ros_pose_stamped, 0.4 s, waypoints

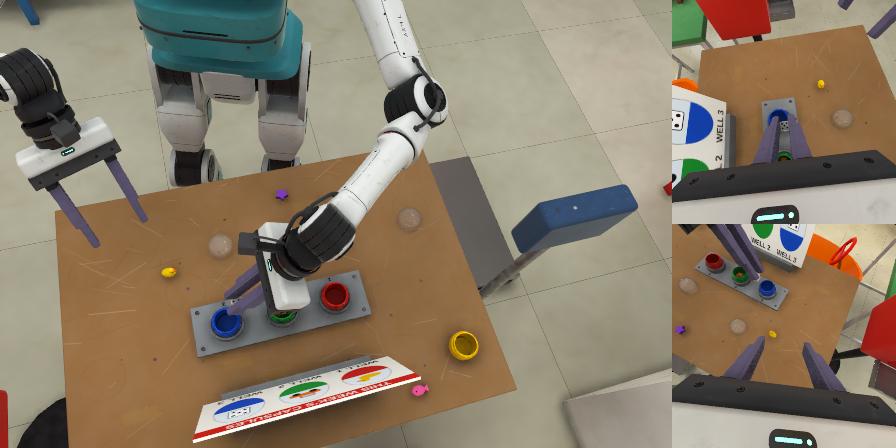R 510 -93 141, 43 33 -84, 62 -78 0, 71. L 607 107 92, 17 -52 -84, -95 -32 1, 16. Base. Camera 835 212 925, -42 6 -91, -5 99 9
right_pose: {position: {x: 0.5098, y: -0.0925, z: 0.1410}, orientation: {x: -0.906, y: -0.315, z: -0.269, w: 0.091}}
right_gripper: {position: 0.0709}
left_pose: {position: {x: 0.6071, y: 0.1074, z: 0.0915}, orientation: {x: 0.778, y: -0.559, z: 0.229, w: 0.169}}
left_gripper: {position: 0.0163}
base: {forward: 0.0000, left: 0.0000, turn_left: 0.000}

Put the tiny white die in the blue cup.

right_pose: {position: {x: 0.5097, y: -0.0925, z: 0.1410}, orientation: {x: -0.905, y: -0.316, z: -0.269, w: 0.092}}
left_pose: {position: {x: 0.6276, y: 0.0861, z: 0.0723}, orientation: {x: 0.777, y: -0.561, z: 0.232, w: 0.167}}
left_gripper: {position: 0.0140}
base: {forward: -0.0002, left: 0.0000, turn_left: 0.000}
